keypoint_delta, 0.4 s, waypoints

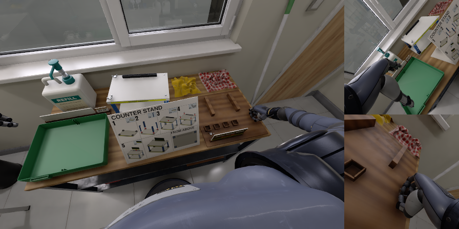R 533 732 452, 0 100 0, -22 0 98, 2, tips 18 34 106, 19 57 108, 7 44 67, -10 40 59, -21 40 54. L -512 354 138, 0 100 0, -18 0 -98, 96, tips 15 12 123, 21 -104 125, 4 -106 125, -13 -107 121, -28 -104 102. Base. Head -20 57. Camera 736, 0 84 55, 100 0 0

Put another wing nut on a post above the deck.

R500489500499499504501499495t500504497i501494497m500500496r500501498l500501498 L500500500501500505499500496t500500500i500498500m500501500r500501501l500500500 E500500
